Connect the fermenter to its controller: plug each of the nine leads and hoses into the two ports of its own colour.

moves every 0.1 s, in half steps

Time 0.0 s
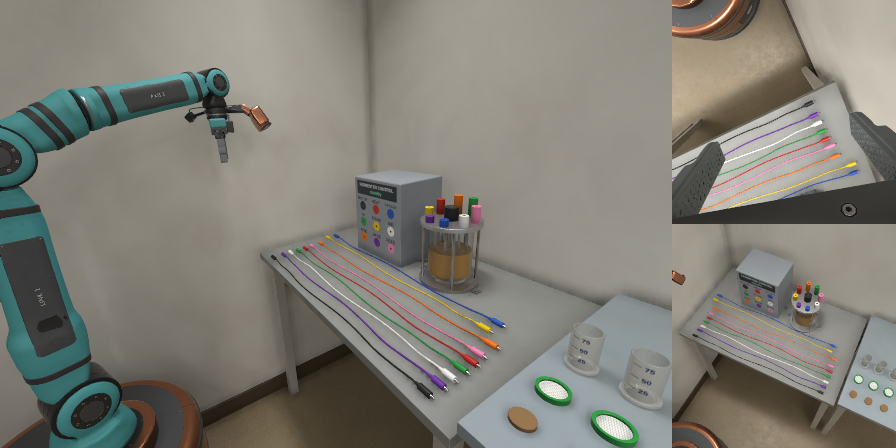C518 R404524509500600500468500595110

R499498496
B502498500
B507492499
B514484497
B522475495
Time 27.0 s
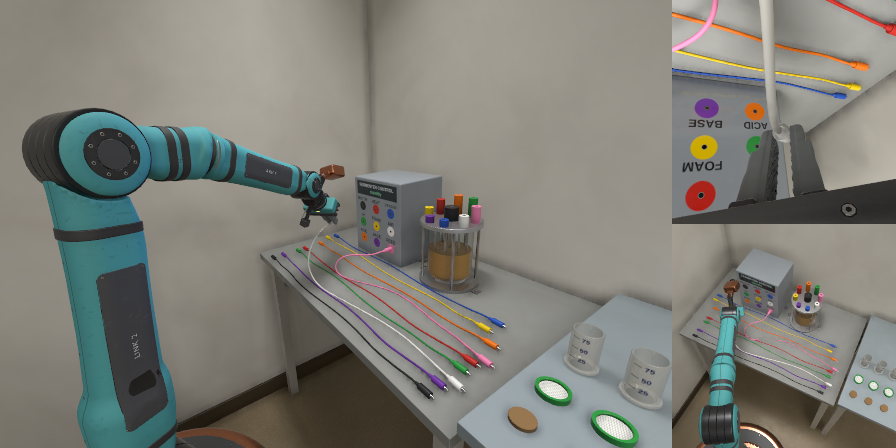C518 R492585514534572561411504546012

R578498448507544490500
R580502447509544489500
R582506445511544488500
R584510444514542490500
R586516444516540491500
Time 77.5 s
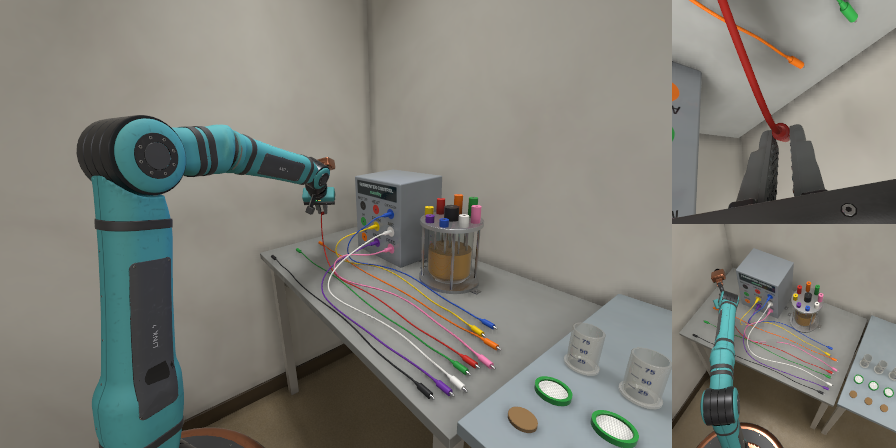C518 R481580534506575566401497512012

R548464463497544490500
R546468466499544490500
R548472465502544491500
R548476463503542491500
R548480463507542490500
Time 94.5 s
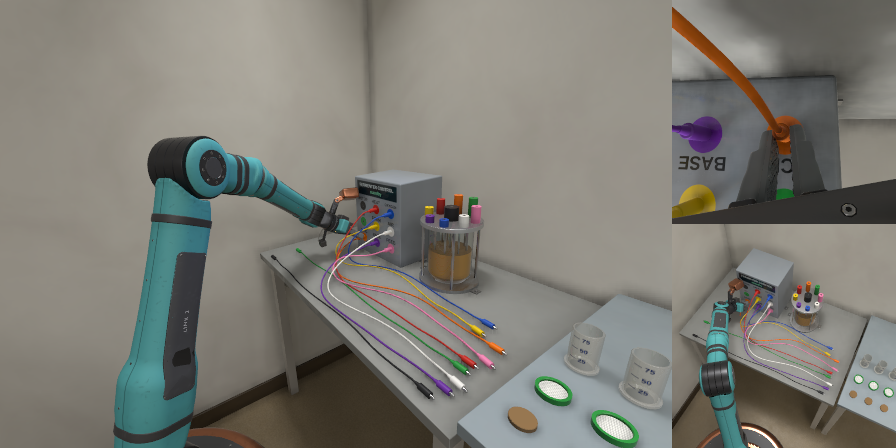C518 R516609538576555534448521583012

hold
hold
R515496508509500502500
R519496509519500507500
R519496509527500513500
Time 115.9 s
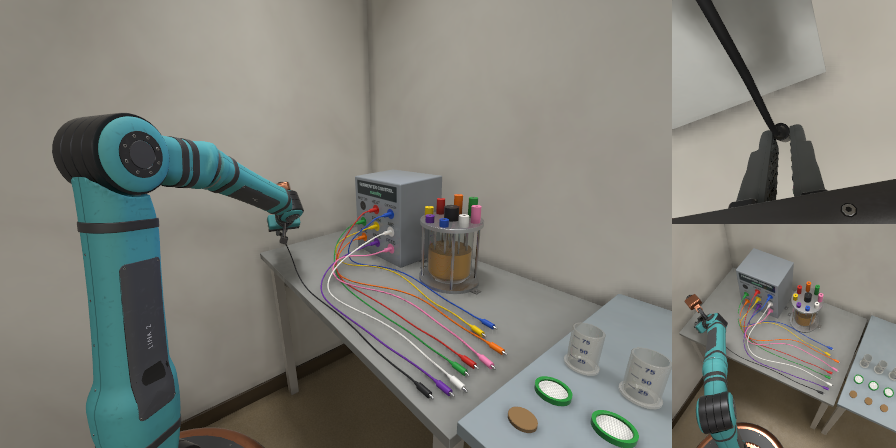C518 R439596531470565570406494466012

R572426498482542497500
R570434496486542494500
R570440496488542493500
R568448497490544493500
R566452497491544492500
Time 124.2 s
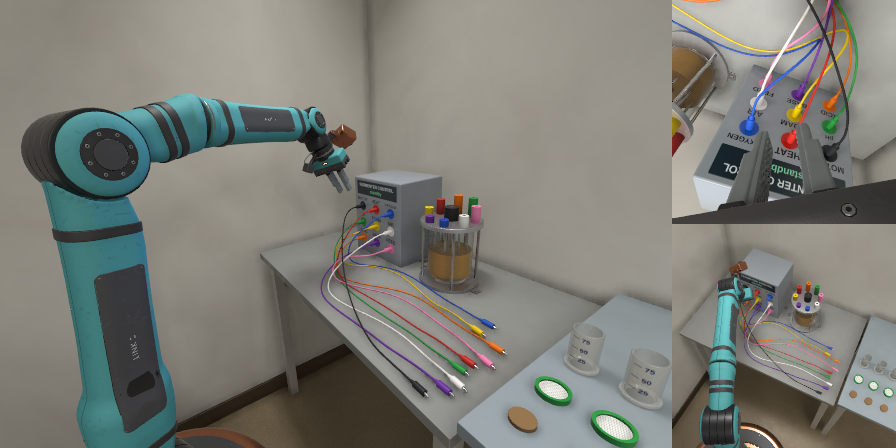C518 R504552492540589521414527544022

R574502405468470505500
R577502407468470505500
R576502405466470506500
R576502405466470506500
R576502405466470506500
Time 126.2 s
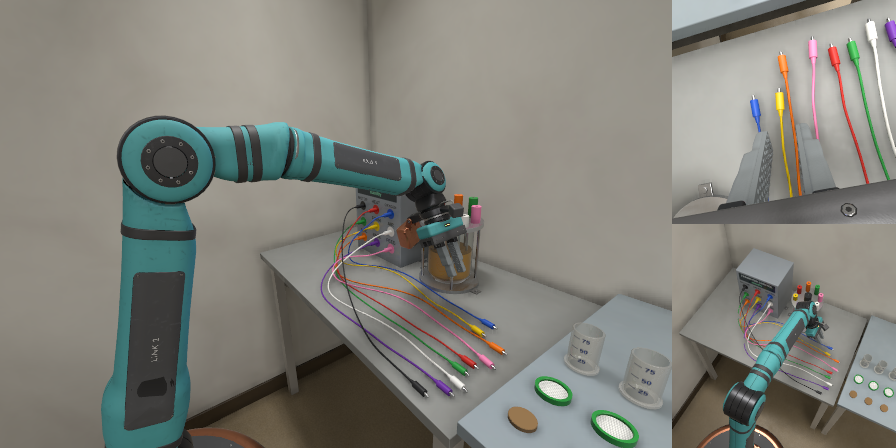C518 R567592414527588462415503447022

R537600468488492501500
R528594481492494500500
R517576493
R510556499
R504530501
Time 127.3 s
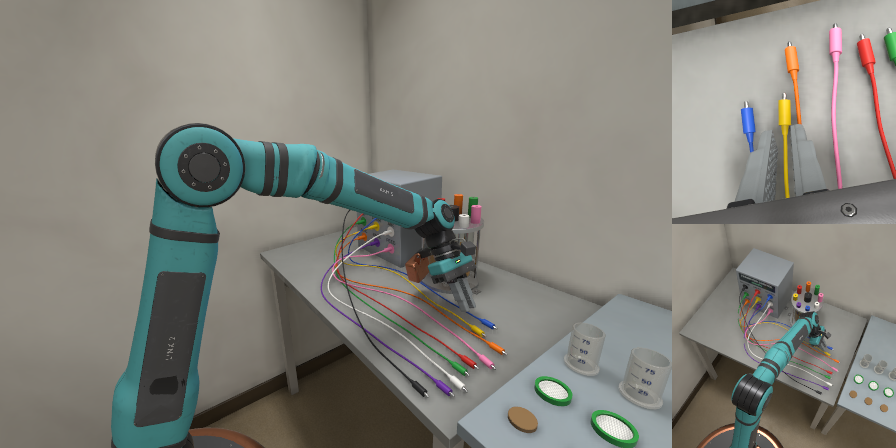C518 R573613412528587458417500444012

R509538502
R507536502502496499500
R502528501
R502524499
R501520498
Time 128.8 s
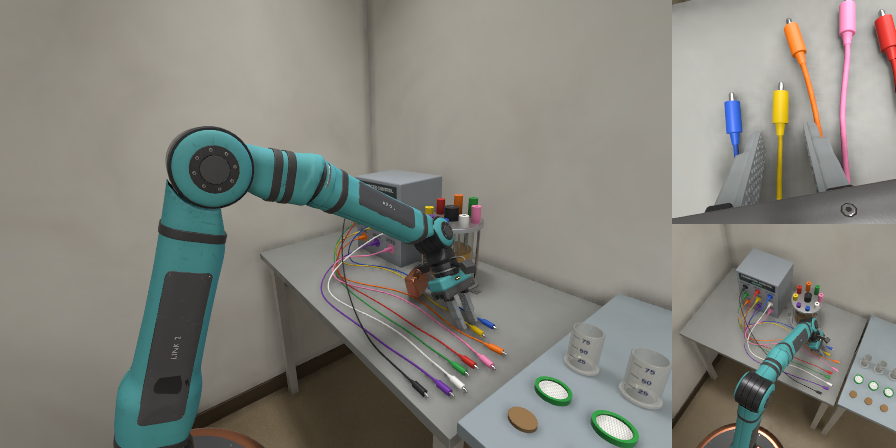C518 R573623411529587459418500442034

R499498498500500500490
R505498496
R513498494
R517496487
R515496481
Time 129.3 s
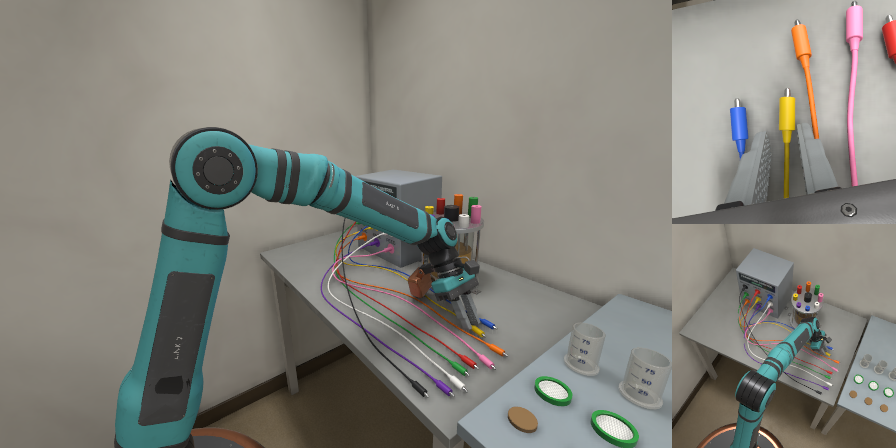C518 R575623410529587459418500442024

R512496476
R511498474
R506498479
hold
hold
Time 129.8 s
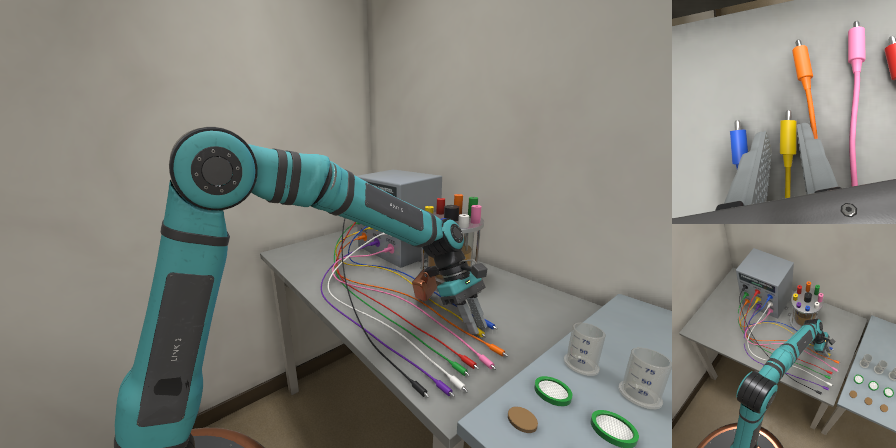C518 R577623406529587459418500442024

R500496500499500498476
hold
R499498498
R498498499
hold
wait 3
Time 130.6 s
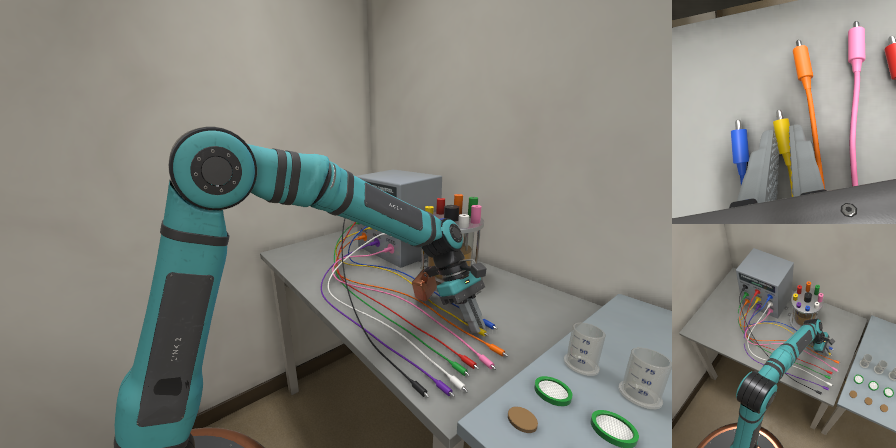C518 R577623406529586459418500442012

R490478493
R482456489502500501500
R473428487507500502500
R472412491512502507500
R476396503522506510500
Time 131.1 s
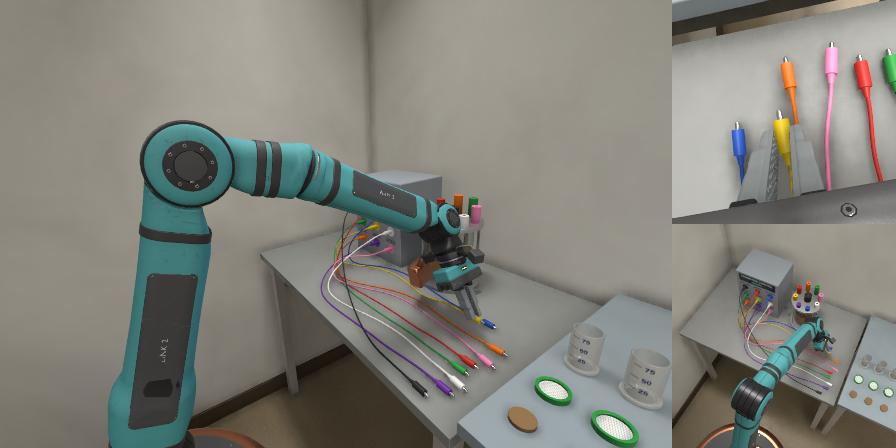C518 R573611404527589463418501443012

R481384512531508514500
R483376522538510516500
R483374526541508519500
R484380532541508519500
R485388536541508519500
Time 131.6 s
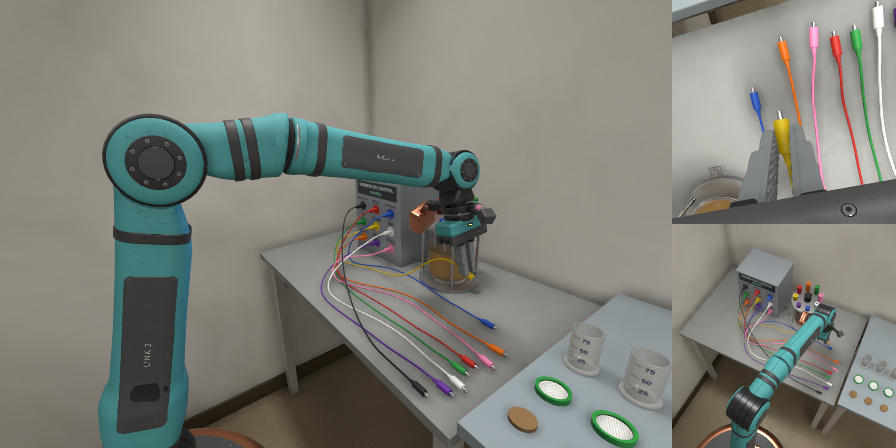C518 R569584410513599490414506449012

R485398542541510519500
R487408548541510519500
R489422555543510519500
R490432564543510519500
R491444569543510519500
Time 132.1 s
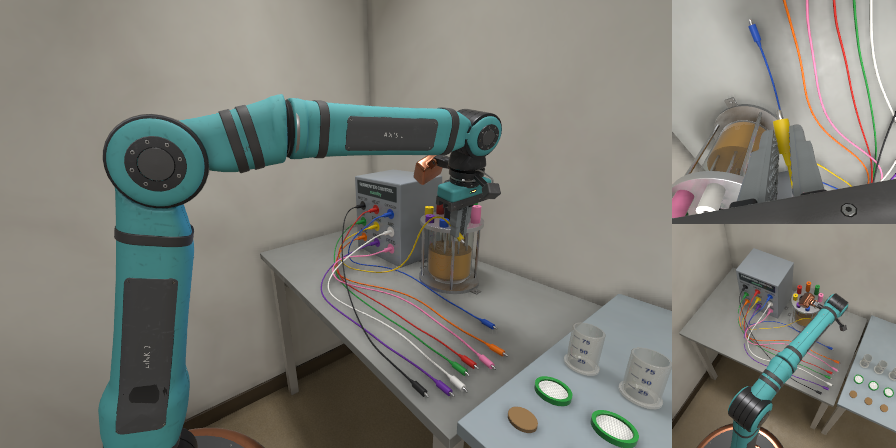C518 R567566422499598522409509459012

R490452574541508519500
R492458578543508519500
R493460577544508521500
R493460577544510521500
R493460577544510521500
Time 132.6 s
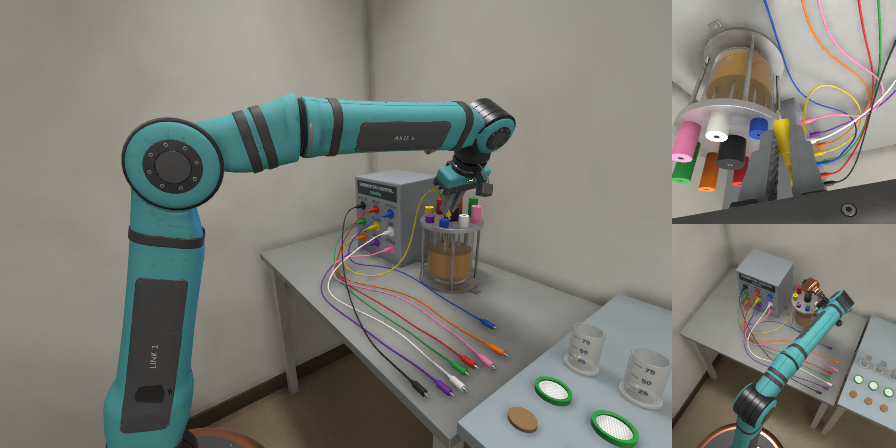C518 R566557438489586550406507467012

R494458579543510519500
R495458581543510519500
R496464593541510519500
R498470607541508517500
R502482620534506515500
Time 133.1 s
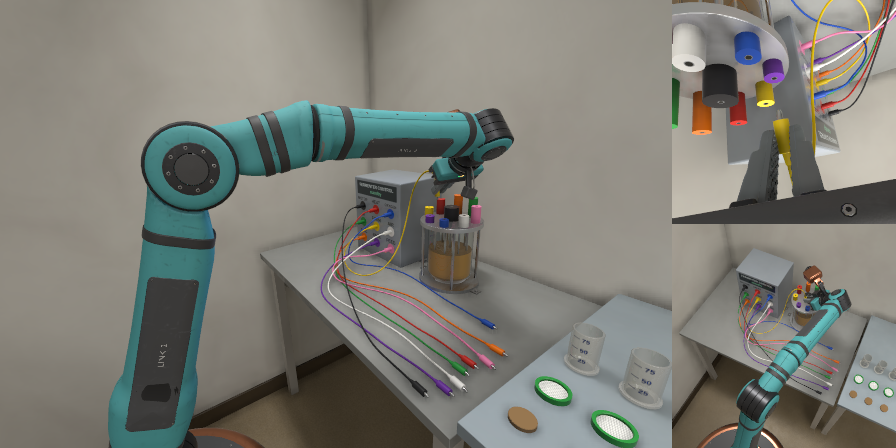C518 R565548461482561577403503476012

R505494622526506511500
R504514607519504509500
R504526584514504504500
R503538551509502503500
R501540525
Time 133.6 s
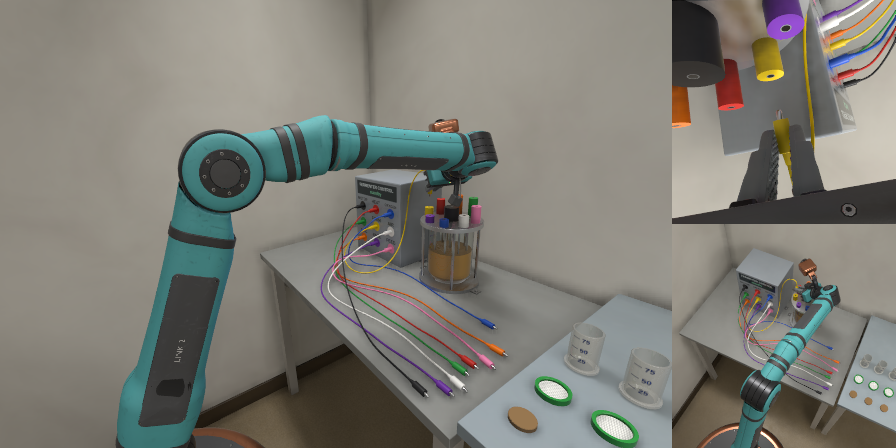C518 R567553481482550584402500479012

R498530507
R498514501
hold
hold
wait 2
R498504499
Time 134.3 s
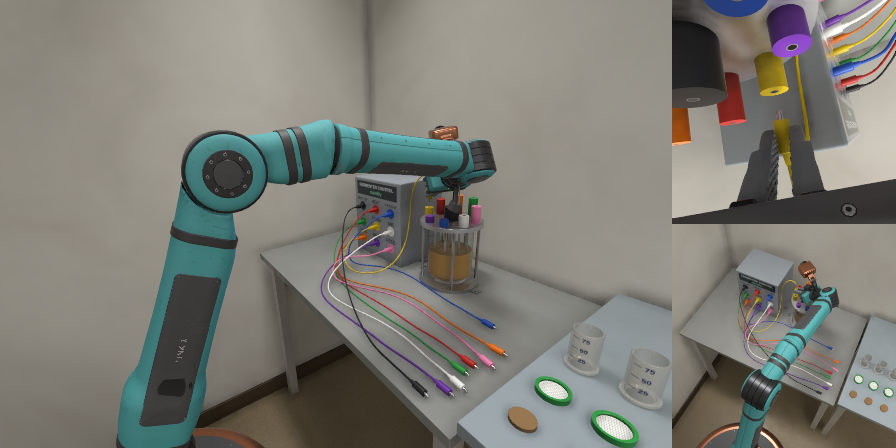C518 R567556482482550585402500479012

R498510499
R500516500
R499514498
R499514498
R498512499
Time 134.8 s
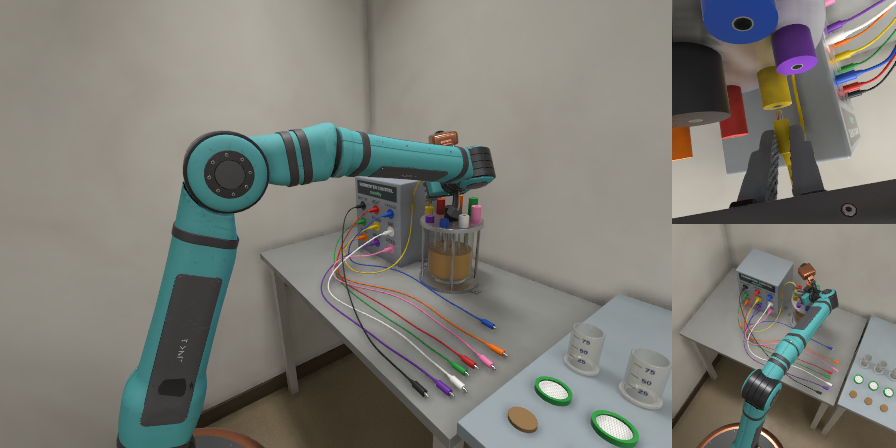C518 R567560482482550585402500479012

R498514499499504498500
R499514498499508498500
R498514499498516499500
R499518498496522499500
R498518499494526500500
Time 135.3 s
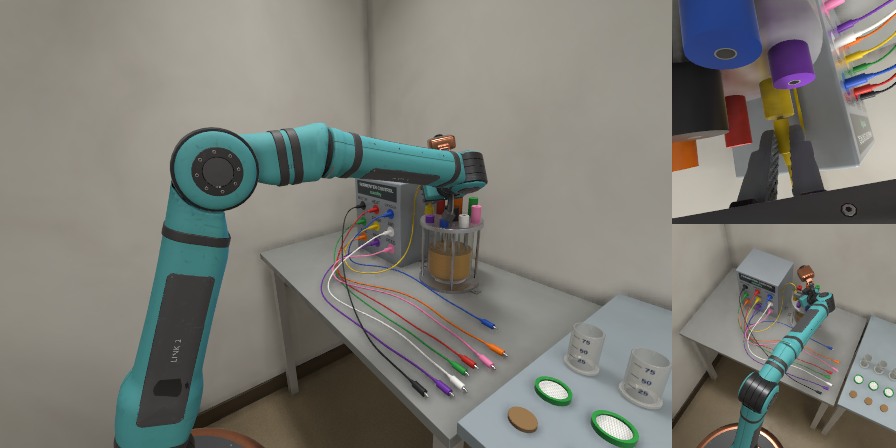C518 R567562482491550586401501489012

R499518498494528500500
R499514498496520501500
R499514498496510501500
hold
hold
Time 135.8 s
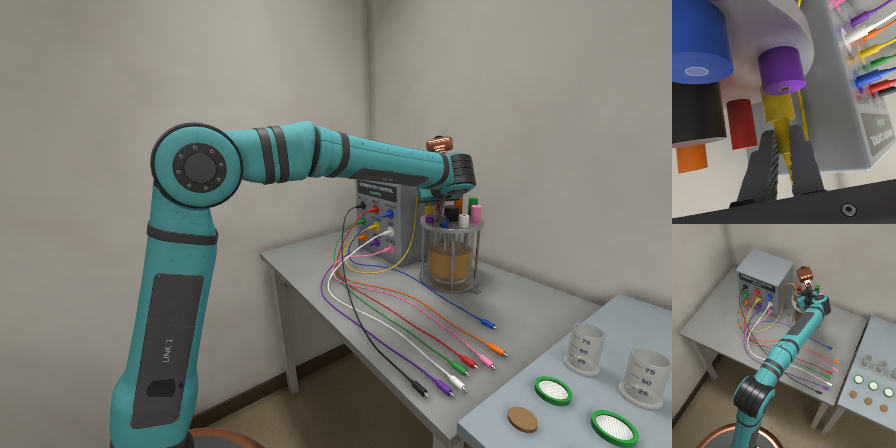C518 R567563482500550586400500500012

R498516501494490500500
R498520501494482500500
R498522501494472500500
R498520501494470500500
R498520501494474500500
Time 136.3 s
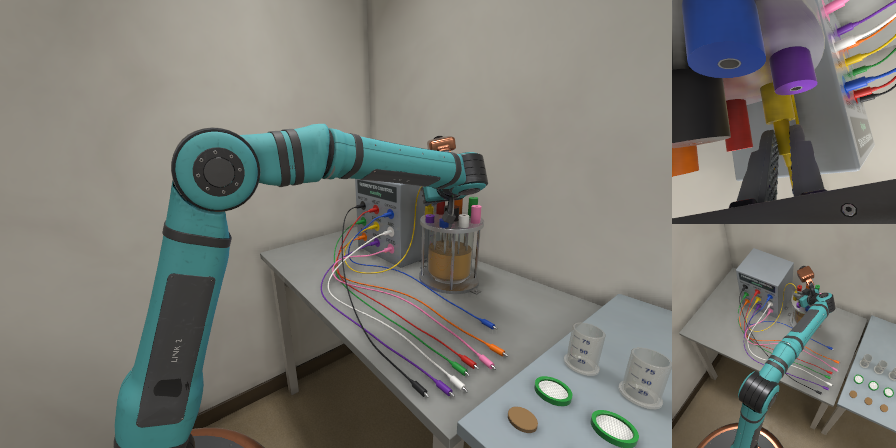C518 R567563482487551585401500484012

R498518501494484500500
R498512501
R498506501496496499500
R498498499498498501500
R498492499502498501500
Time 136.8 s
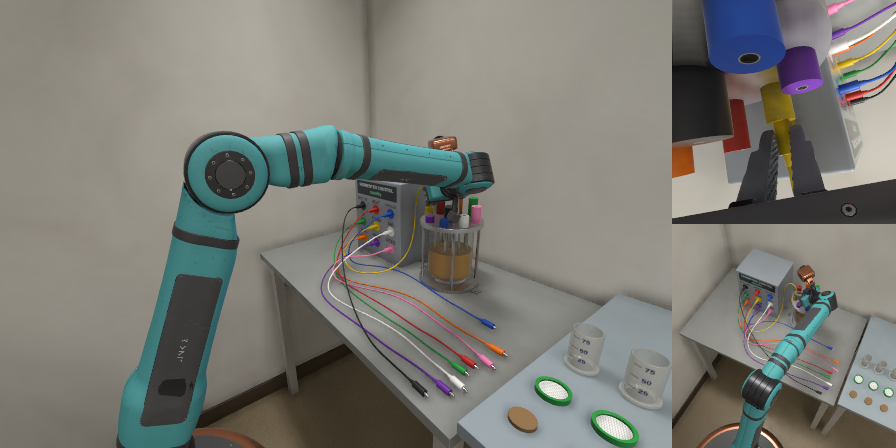C518 R567563482482551584402500479012

R498490499
hold
hold
R498494499
R498498499502500499510
hold
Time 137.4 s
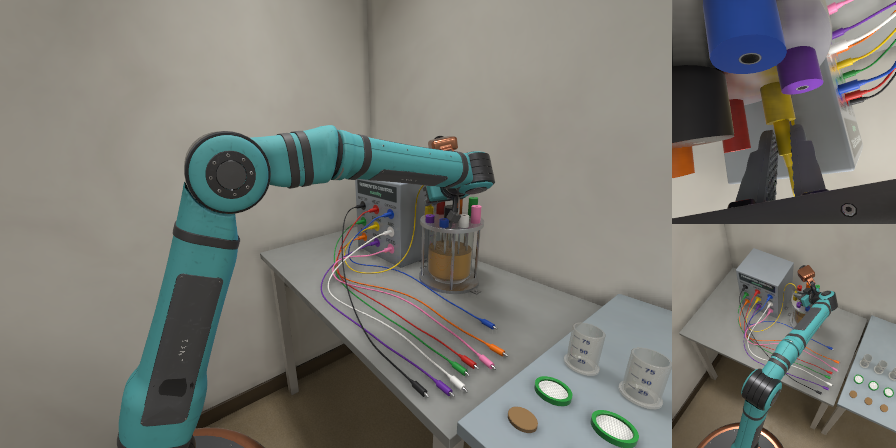C518 R567563482482551584402500479022

hold
hold
hold
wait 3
R497498497
hold
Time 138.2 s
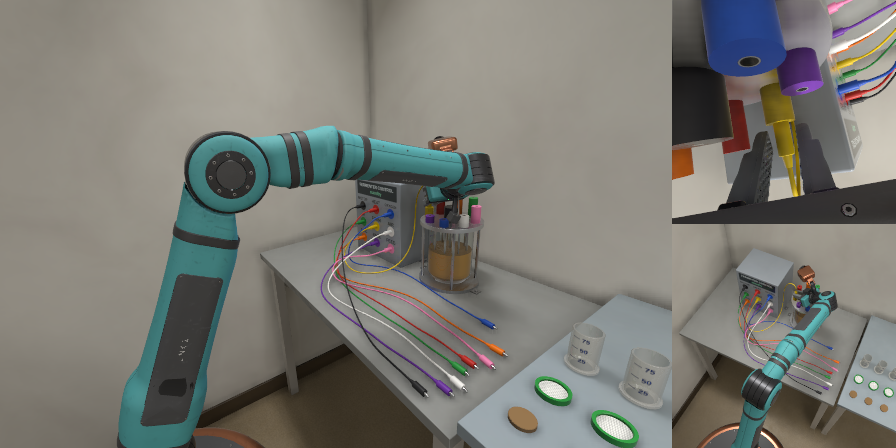C518 R567563482482550584402500479022

hold
hold
R504492478
R508484456
R515474429498500499500
R517466416494500495500
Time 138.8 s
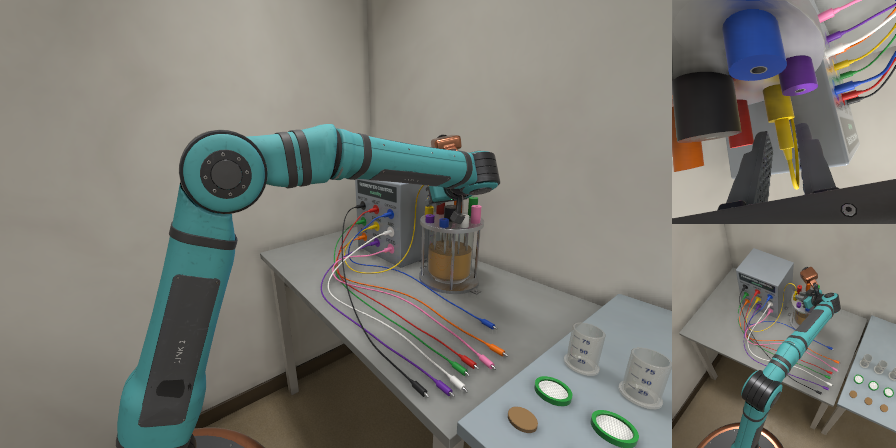C518 R568562476482550584402500479022

R518456405485498492500
R518450397476496490500
R510458386467494487500
R500474381460494485500
R485496379458492483500
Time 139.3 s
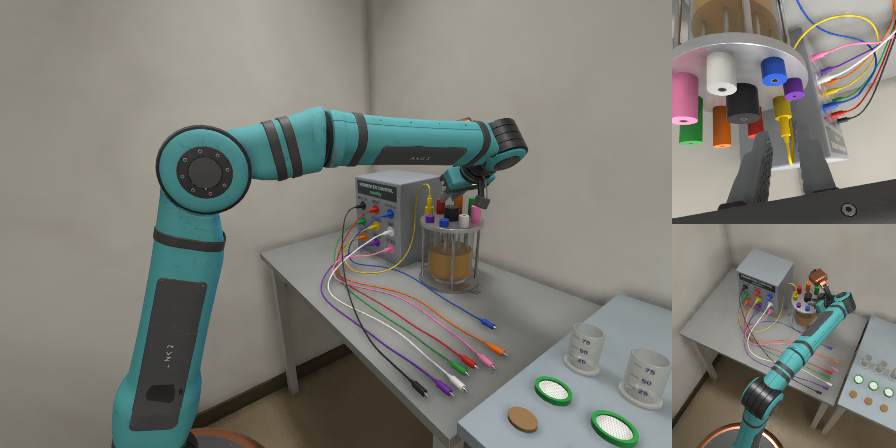C518 R571553452484567573403504475022

R475514378457492481500
R469526380457492481500
R467528380457492481500
R467528380456492484500
R467530380456492484500
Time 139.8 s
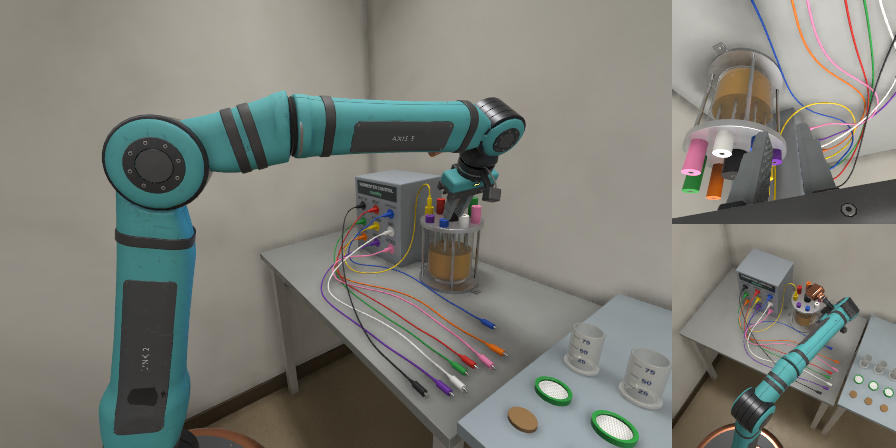C518 R565558425491588546406507468022

R469534386456492484500
R472540391457492481500
R476548403457492481500
R478558413455492482500
R482568424455492482500
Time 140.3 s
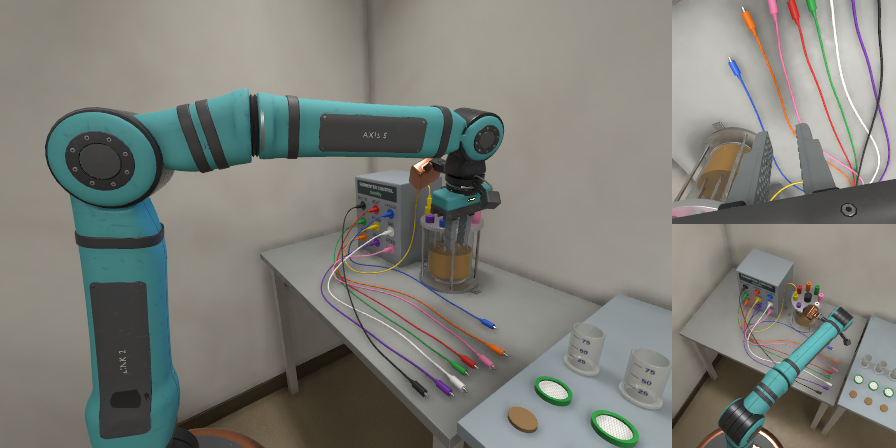C518 R559568402502599515409507460022

R485580434455492482500
R488590445457492481500
R491600457458492483500
R497610470458492483500
R500616479459492483500
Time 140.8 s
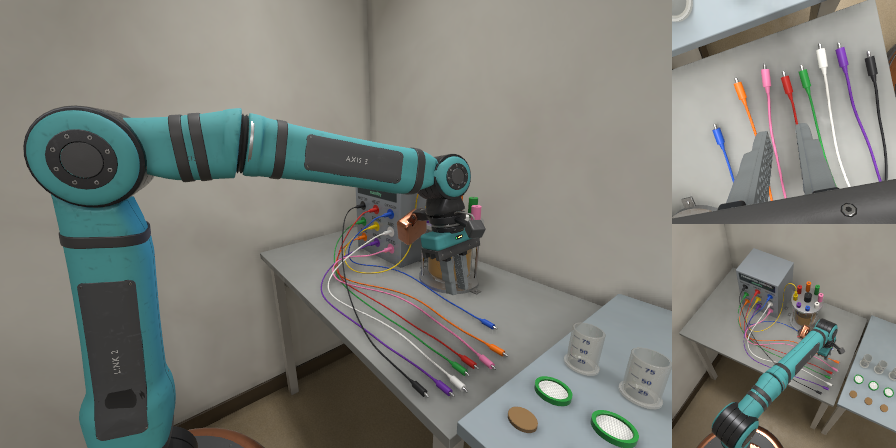C518 R557589390514597482412504453022

R500612487462494484500
R500600492466494485500
R501580496474494489500
R501560496481496491500
R499534498490498495500
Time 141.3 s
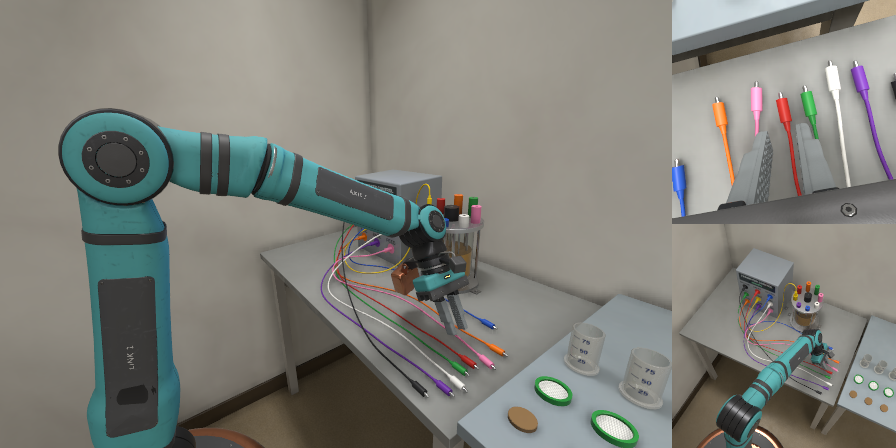C518 R558610388525588460415501448022

R498514499495500497500
hold
hold
hold
R507510488
R514524477
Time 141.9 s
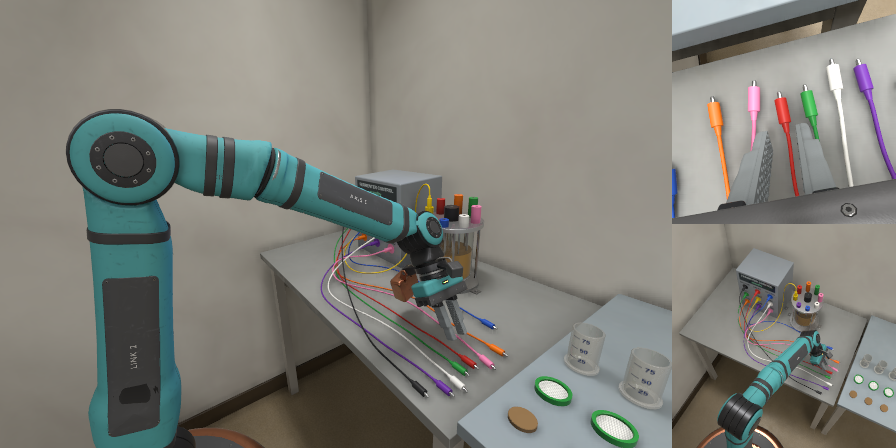C518 R558613388526587458415500448022

R521534471
R519534473
R513530480500498500500
R506526486
R502522491
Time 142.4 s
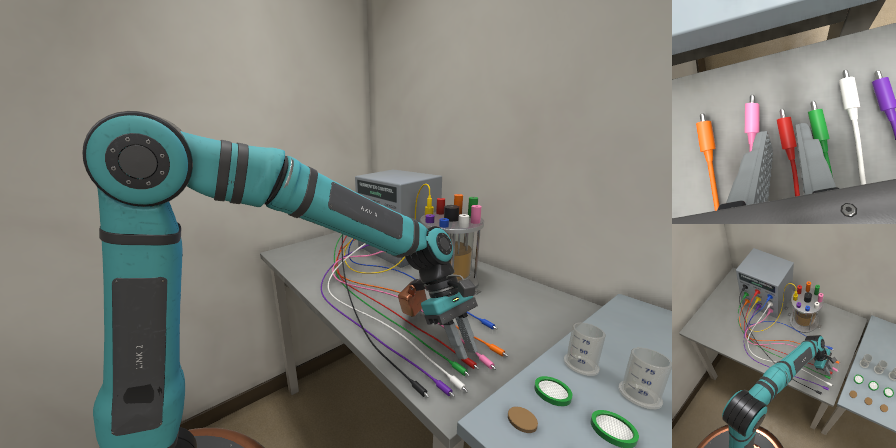C518 R562620382526587458415500447022

R501520496
R501514498
hold
hold
R498496499500500500478
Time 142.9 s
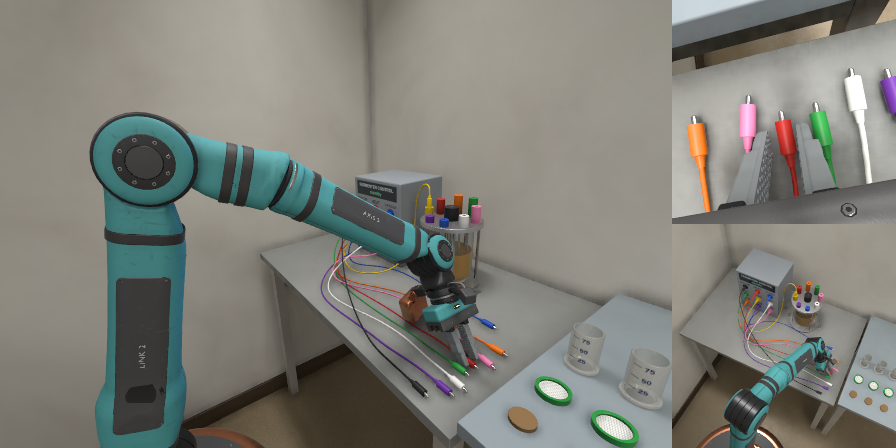C518 R562624382527587458415500447022

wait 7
R498498501
hold
hold
R500498500
hold
hold
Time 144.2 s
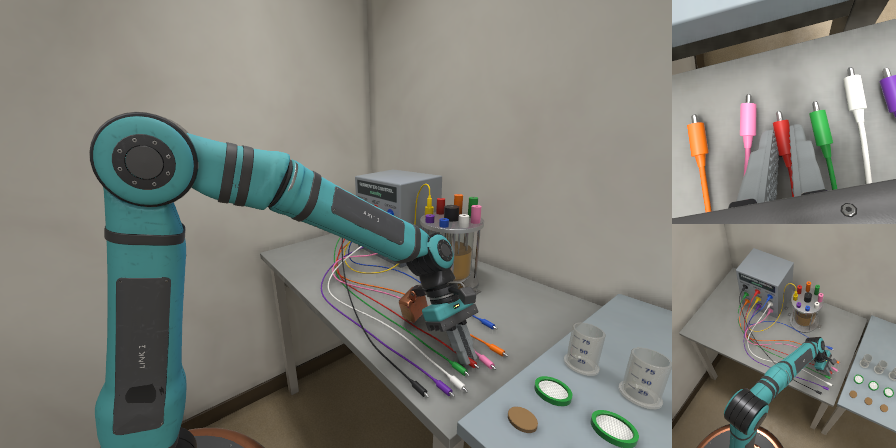C518 R562623382526587458415500447012

R498478501
R499456502502500501500
R500430508507502502500
R503414518512502505500
R505404532521504508500
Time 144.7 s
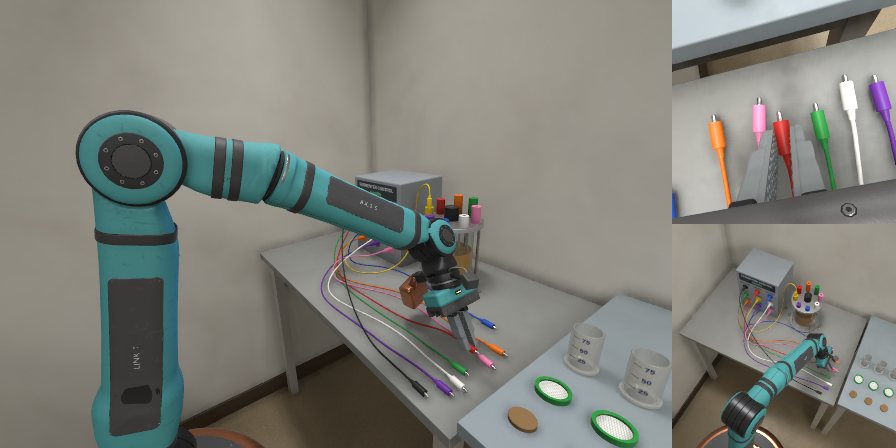C518 R562616383525588460415501448012

R507398546531506512500
R510394555538508516500
R510392562541508517500
R511396566541506517500
R512402569540508515500
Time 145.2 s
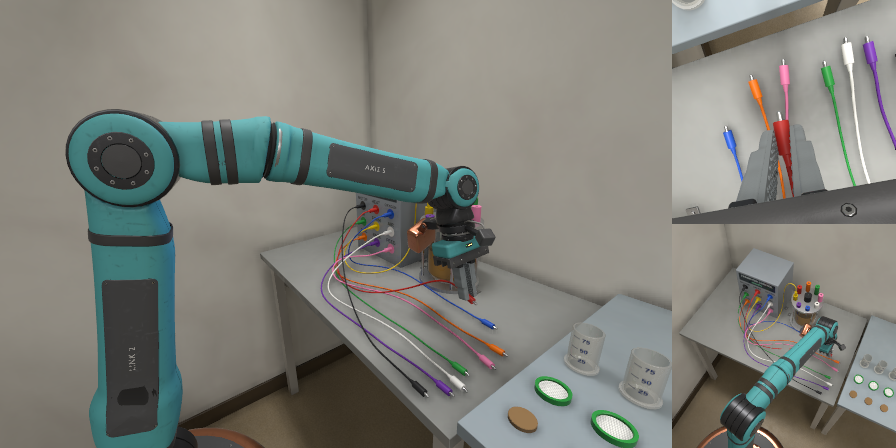C518 R565590396513598485412505453012

R514412575540508515500
R517420580541508517500
R519430586541506517500
R520436590541506517500
R520446596541508517500
